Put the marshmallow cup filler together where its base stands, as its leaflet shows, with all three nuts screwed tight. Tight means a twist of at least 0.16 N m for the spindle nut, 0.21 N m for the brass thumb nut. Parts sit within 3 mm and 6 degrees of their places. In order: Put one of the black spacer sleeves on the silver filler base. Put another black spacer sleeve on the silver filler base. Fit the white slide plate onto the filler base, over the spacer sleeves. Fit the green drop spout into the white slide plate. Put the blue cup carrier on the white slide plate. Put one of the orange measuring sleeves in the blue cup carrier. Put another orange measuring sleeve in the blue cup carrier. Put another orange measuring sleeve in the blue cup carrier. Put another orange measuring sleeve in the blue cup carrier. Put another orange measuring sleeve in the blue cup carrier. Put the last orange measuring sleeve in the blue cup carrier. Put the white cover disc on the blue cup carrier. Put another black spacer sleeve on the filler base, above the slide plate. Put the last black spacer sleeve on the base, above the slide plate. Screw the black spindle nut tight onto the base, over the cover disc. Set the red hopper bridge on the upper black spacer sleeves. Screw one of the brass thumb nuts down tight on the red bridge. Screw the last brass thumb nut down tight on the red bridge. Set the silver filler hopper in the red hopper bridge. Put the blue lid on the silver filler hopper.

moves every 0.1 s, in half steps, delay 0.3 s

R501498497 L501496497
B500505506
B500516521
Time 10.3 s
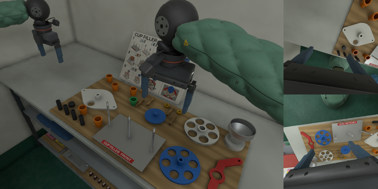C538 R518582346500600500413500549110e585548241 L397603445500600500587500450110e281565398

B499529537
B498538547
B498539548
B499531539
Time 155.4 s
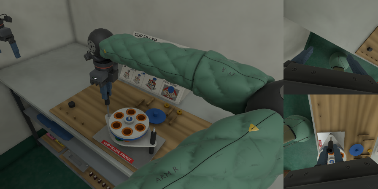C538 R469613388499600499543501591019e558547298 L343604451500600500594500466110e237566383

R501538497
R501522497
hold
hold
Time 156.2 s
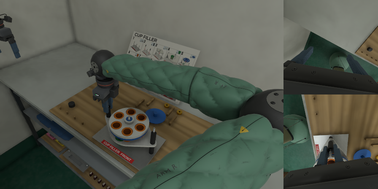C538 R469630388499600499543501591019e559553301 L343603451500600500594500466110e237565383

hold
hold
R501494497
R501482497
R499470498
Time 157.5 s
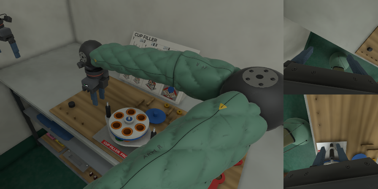C538 R457625397500600500543500590036e552548311 L343603451500600500594500466110e237565383

R406548557503504501500e419530599
R409550558e415532594
R416554553502502499500
R431554543
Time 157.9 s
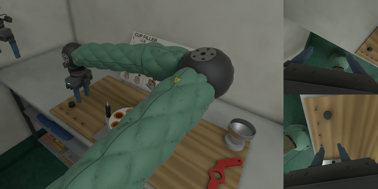C538 R436634410500600499545501589043e536550333 L343604451500600500594500466110e237565384

R453544527503502501500
R477530513503502501503
R495512504
hold
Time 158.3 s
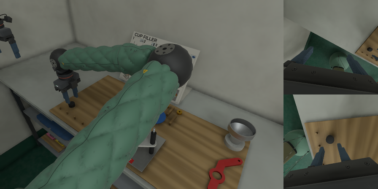C538 R418647421501600499547500588043e519555350 L343604451500600500594500466110e237565383

hold
hold
hold
R501498497
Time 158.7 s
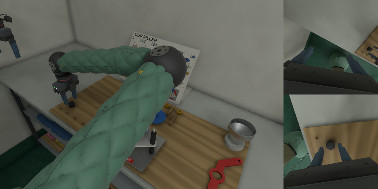C538 R417649422500600500547500588046e516558353 L343603451500600500594500466110e237565383

hold
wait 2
R501506497500502500500
R500514496501504502500
R500522496499504503500
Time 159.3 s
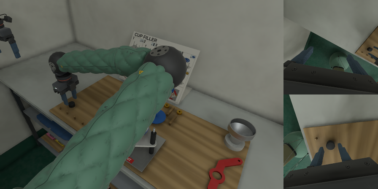C538 R417650423500600500547499588046e516558353 L343604451500600500594500466110e237565383

R503526497500504500500
R501522497
R501512497
hold
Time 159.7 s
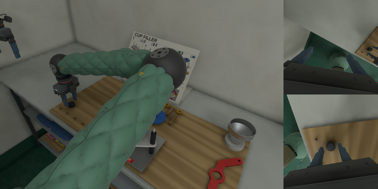C538 R417653422499600500549500587046e517560353 L343604451500600500594500466110e237565383

R501498497
R501496497500500500477
R501498497
hold
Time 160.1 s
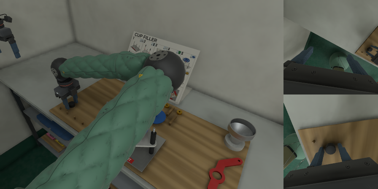C538 R417656422500600500550500587046e517562354 L343604451500600500594500466110e237565383

hold
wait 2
R501484497500500500490
R504466494500498500500
R519440484501490502500e513478484
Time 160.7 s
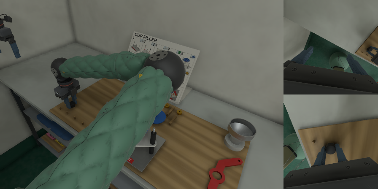C538 R417656422500600500550500587031e516562354 L343604451500600500594500466110e237565383

R538422472501478502500e532466466
R558410462500452500500e552474451
R571414450499428498500e563486443
R579422445498414501500e567494437
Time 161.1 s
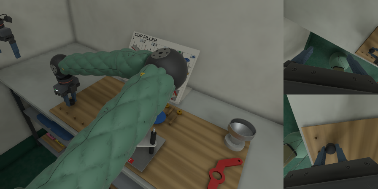C538 R418650421500600500547500588031e519558351 L343604451500600500594500466110e237565383

R580432447498410501500
R582436446497408499500
R583442443499408498500e563510430
R584446441499408498500e559510427
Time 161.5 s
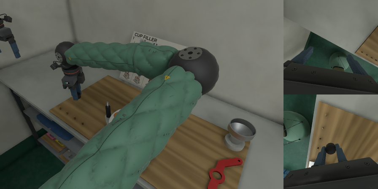C538 R432632411499600501501499600031e533552337 L343603451500600500594500466110e237565383

R590450439497406499500e563516419
R588454439498410501500e555522422
R592458438500408500500e557528415
R595466436499406498500e553528412
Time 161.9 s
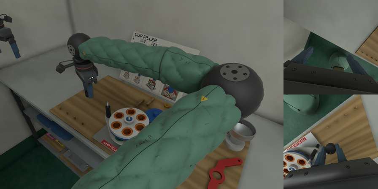C538 R448621401500600500443499582031e548553319 L343604451500600500594500466110e237565383

R595476436499408498500e550532409
R593490437497420499500e544536411
R588506439497438499500e538540416
R573528452500458500500e528540431
